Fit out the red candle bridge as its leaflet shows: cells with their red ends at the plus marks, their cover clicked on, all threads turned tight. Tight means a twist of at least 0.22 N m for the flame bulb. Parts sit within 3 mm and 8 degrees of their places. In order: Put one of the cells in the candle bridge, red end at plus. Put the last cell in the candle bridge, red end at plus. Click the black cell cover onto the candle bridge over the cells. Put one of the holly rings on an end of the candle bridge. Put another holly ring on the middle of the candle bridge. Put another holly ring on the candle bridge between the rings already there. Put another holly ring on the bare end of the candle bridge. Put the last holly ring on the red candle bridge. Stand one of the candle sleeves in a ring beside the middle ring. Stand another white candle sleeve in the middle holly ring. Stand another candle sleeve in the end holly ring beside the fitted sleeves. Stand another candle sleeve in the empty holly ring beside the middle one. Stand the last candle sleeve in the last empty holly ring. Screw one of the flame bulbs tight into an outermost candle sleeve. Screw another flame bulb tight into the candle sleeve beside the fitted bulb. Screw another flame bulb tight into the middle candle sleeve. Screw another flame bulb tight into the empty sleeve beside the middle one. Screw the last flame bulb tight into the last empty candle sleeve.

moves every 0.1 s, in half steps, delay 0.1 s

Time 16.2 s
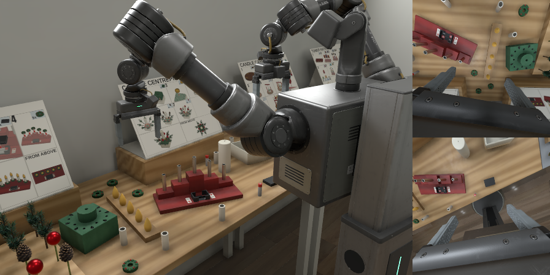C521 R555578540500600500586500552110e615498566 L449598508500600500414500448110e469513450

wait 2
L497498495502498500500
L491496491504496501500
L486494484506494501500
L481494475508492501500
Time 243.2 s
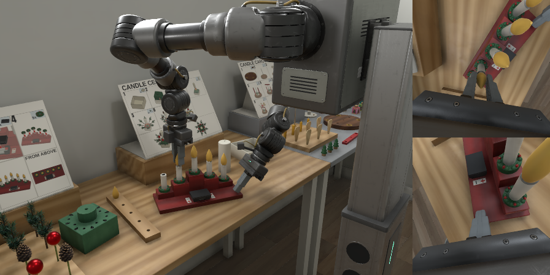C521 R525656530441578479467500594000e583576604 L476628531500600500544500410021e454521489

L498502500500580500500
L498502500500532500500
L498502500500506500500
hold
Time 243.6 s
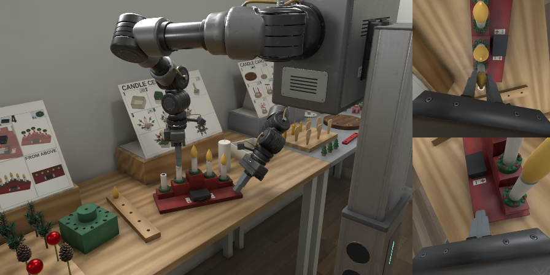C521 R525656530441578479467500594000e583576604 L476628531500600500509500400021e454520489

hold
L498502500500498500510
L498502500500498500509
hold
hold
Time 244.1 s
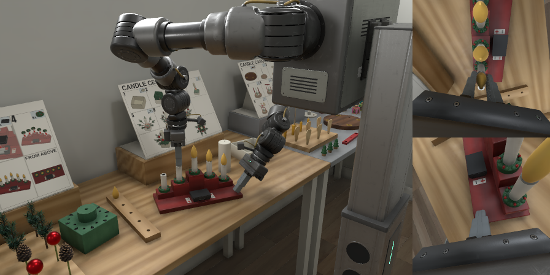C521 R525656530441578479467500594000e583576604 L476629531500600500509500400030e454520489

L500498502500474500500
L500498502500426500500
L500500500500386500500
L498502500500372500500
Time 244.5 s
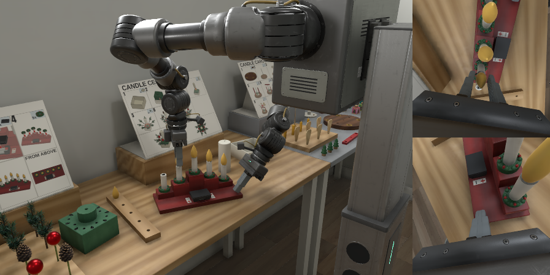C521 R525656530441578479467500594000e583576604 L476628531500600500531500405030e454521488

L498502500500370500500
L500500500500372500500
L502500500500372500500
L500500500500372500500
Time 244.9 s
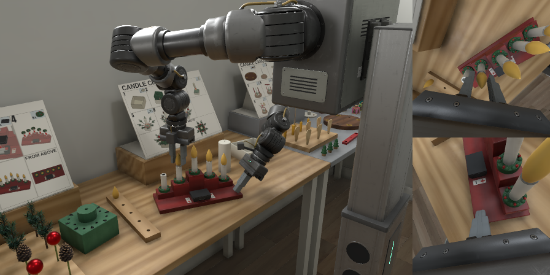C521 R525656530441578479467500594000e583576604 L476628531500600500597500475030e453528484

L498502500500370500500e499520490
L500502500500368500500
L500500502500370500500
L500500500500370500500
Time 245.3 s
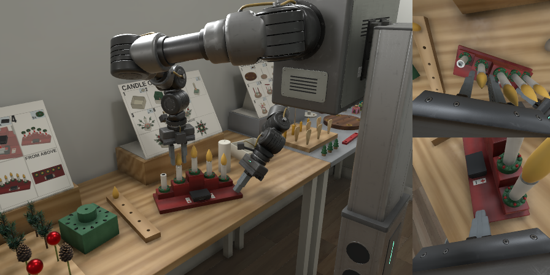C521 R525656530441578479467500594000e583576604 L476629531500600500586500550030e453532482

L498500500500370502500e500506498
L500502500500370500500e500496502
L500500502500370500500
L500500500500370500500e500500500
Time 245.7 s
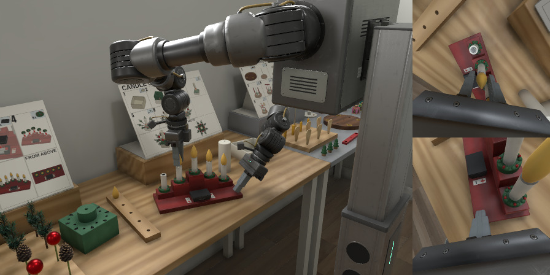C521 R525656530441578479467500594000e583576604 L476628531500600500514500599030e453534481

L500500500500370500500
L498500502500370500500e500496502
L500502500500370500500e500496502
L500500500500370500500
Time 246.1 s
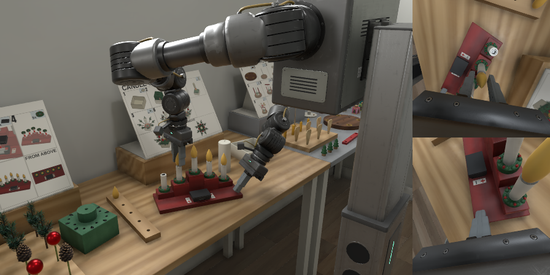C521 R525656530441578479467500594000e583576604 L476629531500600500431500572030e453535481

L500500500500370498500e500500500
L498500500500370498500e500498500
L498500502500398500470
L500502500500446500500
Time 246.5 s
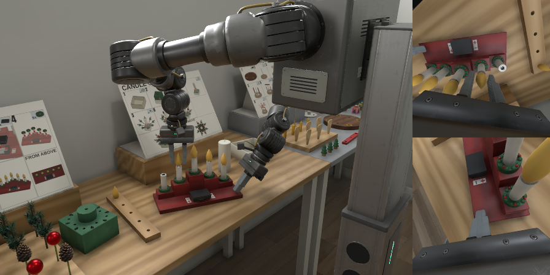C521 R525656530441578479467500594000e583575604 L476628531500600500402500481030e453535481

L500500500500484500500
hold
L500500500500528500500
L500500500500576500500
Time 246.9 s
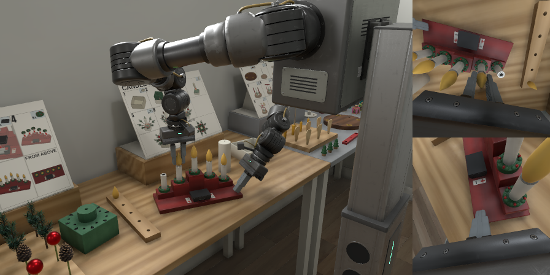C521 R525656530441578479467500594000e583575604 L476628531500600500405500468021e453535481

L500502500500614500500e499478510
L500502500498628500500
L500502500498630500500
L500500500500628500500
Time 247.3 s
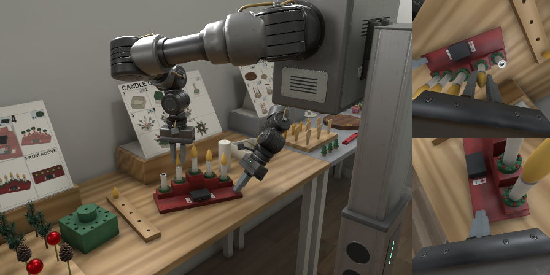C521 R525656530441578479467500594000e583576604 L476629531500600500409500543021e453531483

L500500500500630500500e501478510
L500502500500630500500
L500502500500632500500e503470519
L500502500500630500500
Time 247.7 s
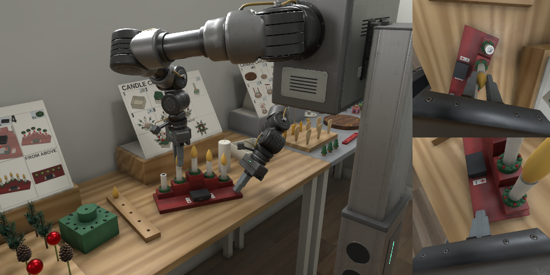C521 R525656530441578479467500594000e583576604 L476629531500600500476500597021e453526485

L500502500500630500500
L500500500500628500500
L500500500500630500500
L500502500500630500500e503490508
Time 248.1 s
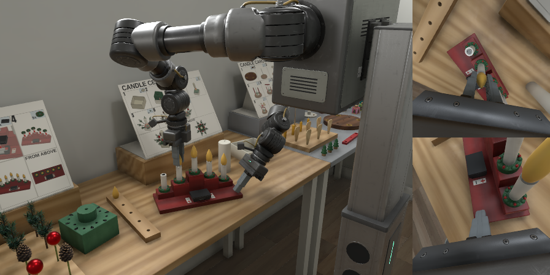C521 R525656530441578479467500594000e583576604 L476629531500600500562500579021e454521488

L500502500500628500500e501494504
L500502500500628500500e500504500
L500502500500632500500
L500500500500630500500e499504496
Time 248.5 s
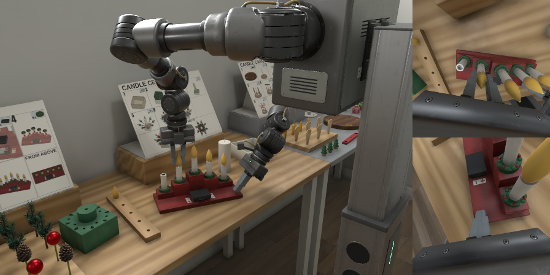C521 R525656530441578479467500594000e583576604 L476629531500600500600500500021e454521489

L500500500500630500500
L500500500500628500500e499508496
L500500500500628500500
L500502500500630500500e499504496
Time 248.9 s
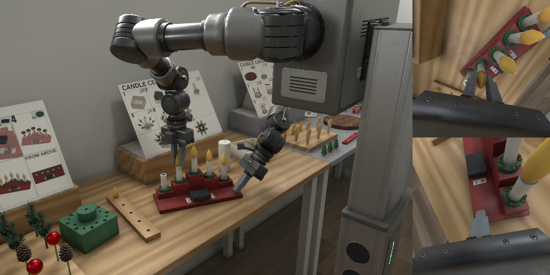C521 R525656530441578479467500594000e583576604 L476629531500600500562500422021e454521488

L500500500500602500500
L500500500500556500500
hold
hold
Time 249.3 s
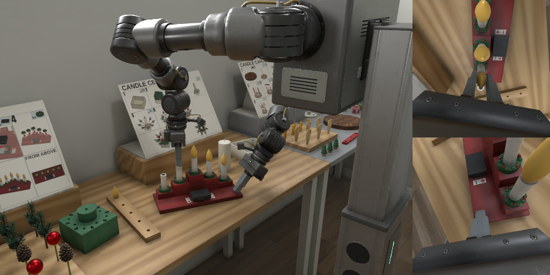C521 R525656530441578479467500594000e583576604 L476629531500600500509500400021e454521489

hold
L500500500500500500510
L500500500500500500508
hold
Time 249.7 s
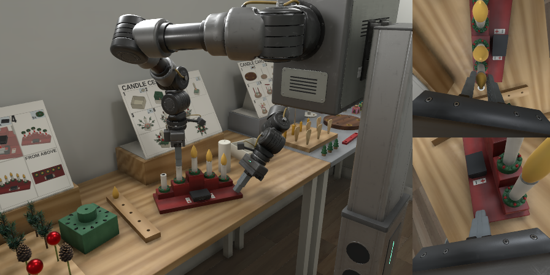C521 R525656530441578479467500594000e583576604 L476629531500600500509500400031e454521489

hold
L498500502500472500500
L498502502500424500500
L500502500500386500500
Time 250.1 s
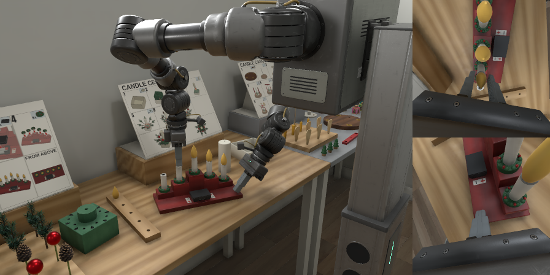C521 R525656530441578479467500594000e583576604 L476629531500600500531500405029e454522488

L500502498500374500500
L500500500500372500500
L498500500500370500500
L500500502500370500500
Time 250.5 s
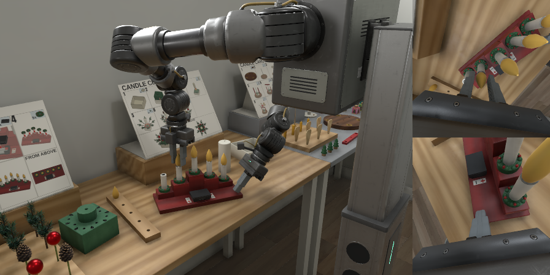C521 R525656530441578479467500594000e583576604 L476629531500600500593500464029e453528484

L500500500500372500500
L500502500500370500500
L500500500500370502500e501520492
L500502500500372502500
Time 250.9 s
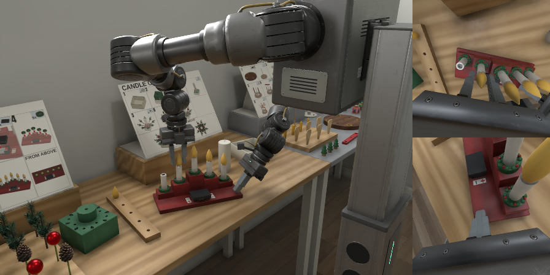C521 R525656530441578479467500594000e583576604 L476629531500600500591500541029e453532482

L500500502500370500500
L500502500500370500500e499502496
L498500500500370500500
L500500500500372500500e500496502
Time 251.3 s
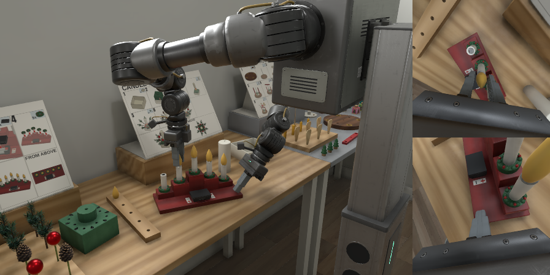C521 R525656530441578479467500594000e583576604 L476629531500600500525500597029e453535481

L500500500500372500500e500496502
L500500502500370500500e500496502
L498500502500370500500e500496502
L498500500500372500500
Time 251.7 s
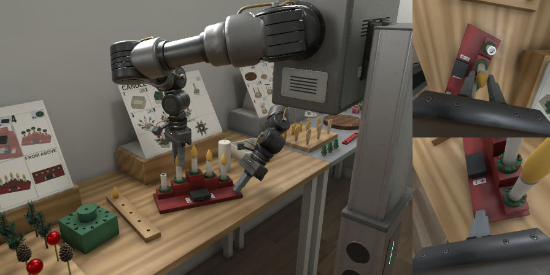C521 R525656530441578479467500594000e583576604 L476629531500600500440500580029e453534481

L500500500500370500500e500496502
L500502500500370500500e500496502
L500500502500370500500
L500500500500398498471e500504498
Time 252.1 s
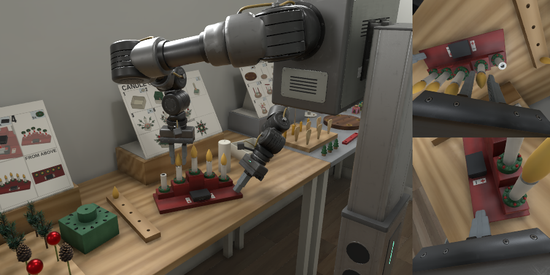C521 R525656530441578479467500594000e583576604 L476629531500600500400500492029e453535481

L498500500500444498500
L498500500
L500500500500498500500
L500500500500526500500
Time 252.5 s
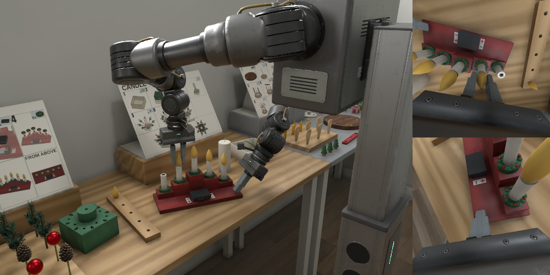C521 R525656530441578479467500594000e583576604 L476629531500600500406500467021e453535481

L500500500500574500500
L500502500500614500500e500478512
L500502500500628500500
L500502500500630500500
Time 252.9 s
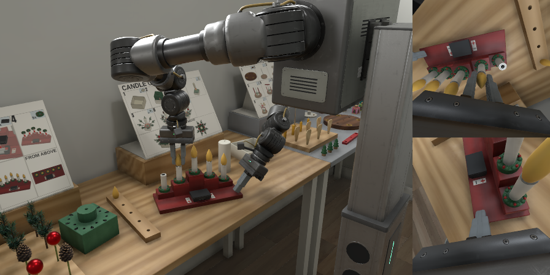C521 R525656530441578479467500594000e584576604 L476629531500600500405500532021e453531483

L500502500500630500500
L500502500500630500500e502472516
L500502500500630500500
L500502500500630500500
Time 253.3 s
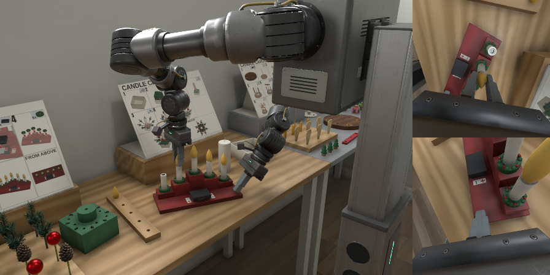C521 R525656530441578479467500594000e583576604 L476629531500600500466500594021e453526485

L500500500500630500500
L500502500500630500500e504474515
L500502500500630500500
L500502500500628500500e501492504
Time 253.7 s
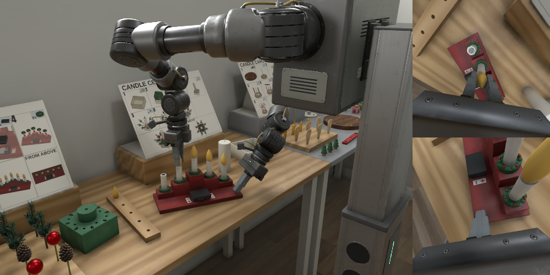C521 R525656530441578479467500594000e583576604 L476629531500600500543500590021e454523487

L500502500500630500500e500500500
L500502500500630500500e499504496
L500500500500630500500
L500502500500630500500e499502496
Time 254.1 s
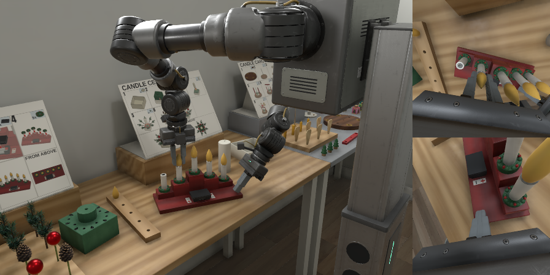C521 R525656530441578479467500594000e584576604 L476629531500600500597500523021e454521488

L500502500500628500500
L500502500500630500500e499506496
L500502500500630500500
L500502500500630500500e499508496
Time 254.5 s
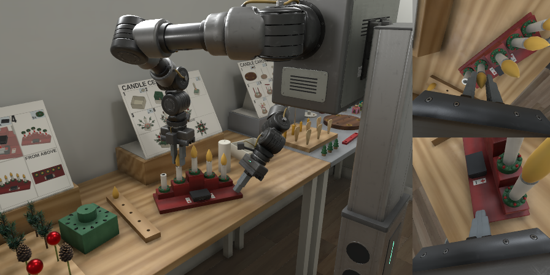C521 R525656530441578479467500594000e584576604 L476629531500600500571500430021e454521488

L500502500500630500500
L500500500500602500500
L500500500500556500500
hold
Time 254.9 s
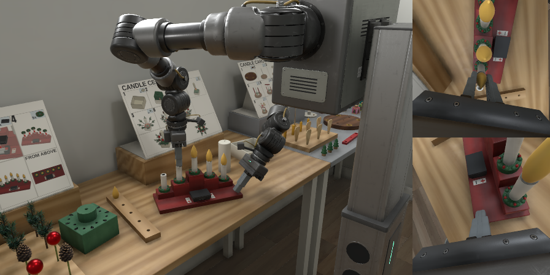C521 R525656530441578479467500594000e584576604 L476629531500600500513500401021e454520489

hold
hold
L500500500500500500510
L500500500500500500508
hold
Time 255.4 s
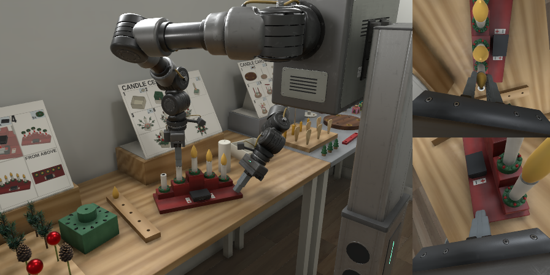C521 R525656530441578479467500594000e584576604 L476629531500600500509500400031e454520489

hold
L498500502500472500500
L498500502500424500500
L498502500500388500500
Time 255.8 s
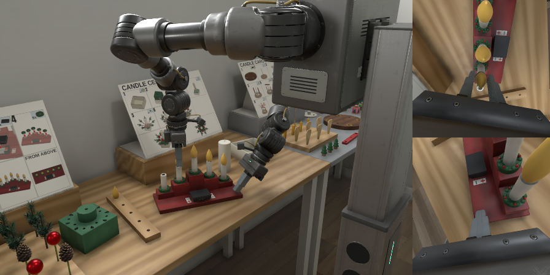C521 R525656530441578479467500594000e584576604 L476629531500600500522500402029e454520489

L500502500500372500500
L500500500500372500500
L500500500500370500500
L500500500500370500500
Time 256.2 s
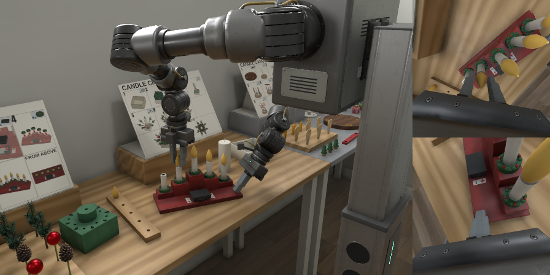C521 R525656530441578479467500594000e584576604 L476629531500600500593500464029e453527485

L500502500500370500500e499522490
L498502500500370500500
L500502500500370500500
L500500500500370500500
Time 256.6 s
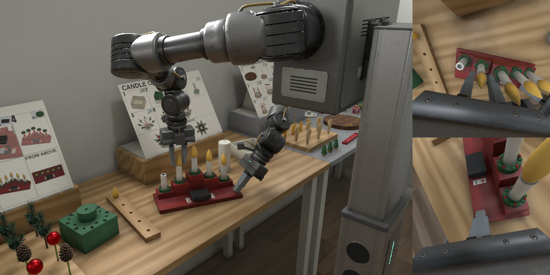C521 R525656530441578479467500594000e584576604 L476629531500600500591500541029e453531483

L500500500500370500500
L500500502500370500500e501514494
L500500502500372500500e501500504
L500500502500372500500
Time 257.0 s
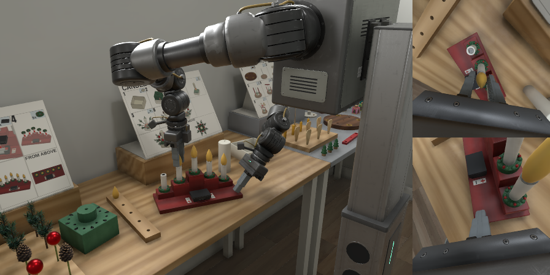C521 R525656530441578479467500594000e584576604 L476629531500600500525500597029e453535481

L500500500500370500500e500496502
L498502498500370500500e500496502
L498500500500370500500
L500500500500370500500e500496502
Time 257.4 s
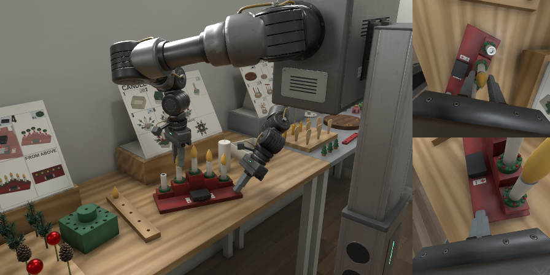C521 R525656530441578479467500594000e584576604 L476629531500600500440500580029e453535481

L500500500500370500500
L500500500500370500500e499492504
L498502500500370498500e500500500
L498500502500398498471
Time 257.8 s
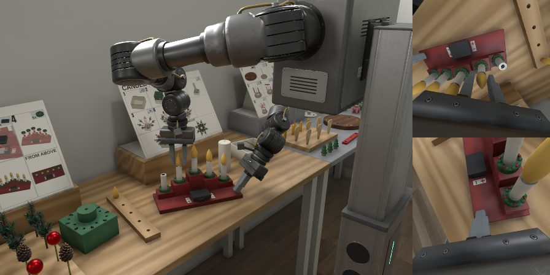C521 R525656530441578479467500594000e584576604 L476629531500600500400500491029e453535481

L500500500500446500500
L500500500
L500500500500498500500
L500500500500526500500
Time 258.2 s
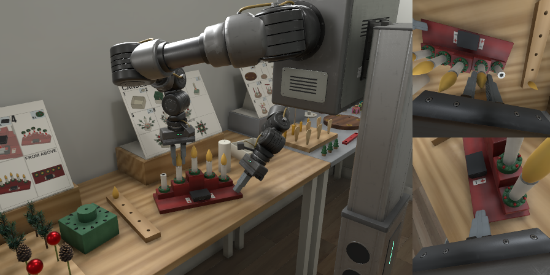C521 R525656530441578479467500594000e584576604 L476629531500600500405500467020e453535481

L500500500500574500500
L500500500500614500500e500476514
L500500500500630500500
L500500500500630500500
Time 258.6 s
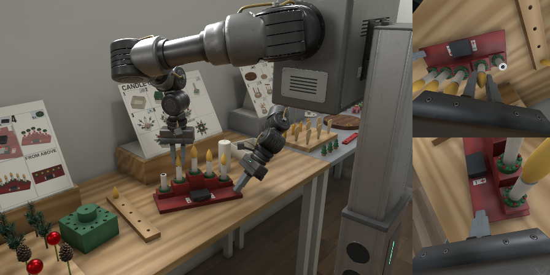C521 R525656530441578479467500594000e584576604 L476629531500600500402500521020e453533482

L500500500500630500500
L500500500500630500500e502472516
L500500500500630500500
L500500500500630502500
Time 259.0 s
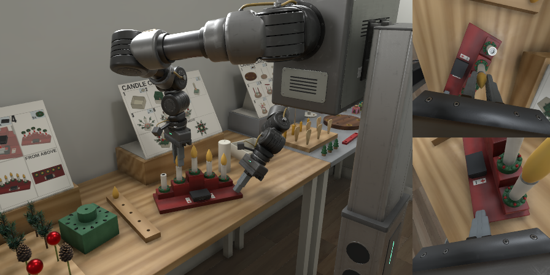C521 R525656530441578479467500594000e584576604 L476629531500600500466500594020e453527485

L500500500500630502500
L500500500500630500500e505474519
L500500500500630500500
L500500500500630500500e503488508
